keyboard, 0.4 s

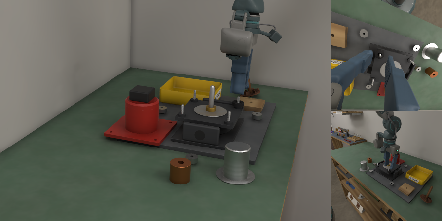R 187 375 1136, -5 99 -13, -32 -13 -94, 36. Camera 488, 1 36 93, 100 -4 0

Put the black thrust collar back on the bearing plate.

> f28
